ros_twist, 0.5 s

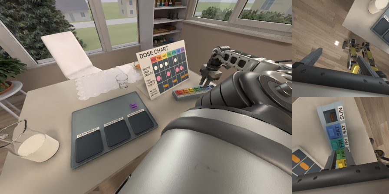R 150 -690 828, 0 0 -100, -83 55 0, 26. L 221 337 1108, 0 0 -100, 0 -100 0, 110. Base. Head -48 46. Camera 94 -60 1234, 47 -52 -72, -74 -67 0

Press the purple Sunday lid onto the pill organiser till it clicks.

right_twist: {linear: {x: 0.082, y: 0.215, z: 0.005}, angular: {x: 0.01, y: -0.01, z: 0.11}}
right_gripper: {position: 0.026}
left_twist: {linear: {x: 0.000, y: 0.000, z: 0.000}, angular: {x: 0.00, y: 0.00, z: 0.00}}
left_gripper: {position: 0.110}
cmd_vel: {linear: {x: 0.000, y: 0.000}, angular: {z: 0.000}}
head: {pan: 0.00, tilt: 0.00}
